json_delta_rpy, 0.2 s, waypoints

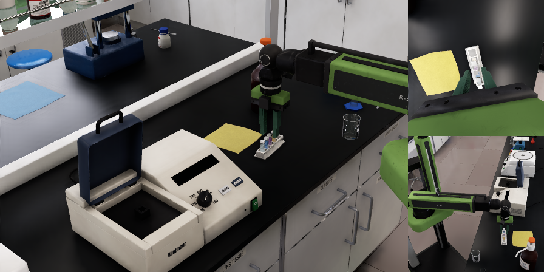R 508 382 865, 0 0 -100, -73 -69 0, 32. Camera -1068 906 1813, 85 -17 -50, -21 -98 -3

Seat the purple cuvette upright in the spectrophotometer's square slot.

{"arm": {"position": {"x": 0.9, "y": 0.0, "z": -16.1}}}
